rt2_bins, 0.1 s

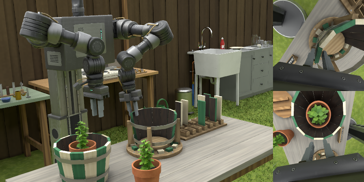R 460 -281 277, 1 1 -100, -100 0 -1, 30. L 365 53 177, 13 4 -99, 95 27 14, 24. Base. Camera 1523 -1237 684, -64 73 -22, 76 65 -4

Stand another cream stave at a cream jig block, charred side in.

0 128 128 128 128 128 128 186 128 131 138 129 129 123 192 128 128 128
